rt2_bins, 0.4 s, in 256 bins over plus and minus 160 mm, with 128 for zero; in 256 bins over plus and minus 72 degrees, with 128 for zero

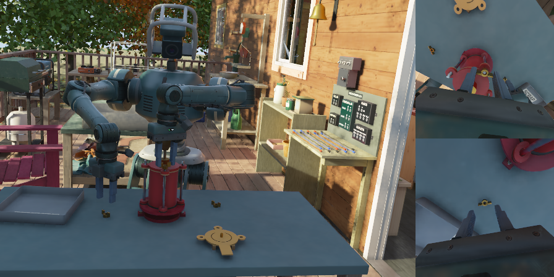R 569 -59 70, 0 0 -100, 39 92 0, 45. L 560 127 206, 0 -1 -100, 67 -74 1, 37. Base. Camera 1737 419 587, -96 -14 -24, -16 98 7

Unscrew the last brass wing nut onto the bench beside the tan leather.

0 126 129 131 132 127 124 59 128 128 138 128 128 128 255 128 128 128
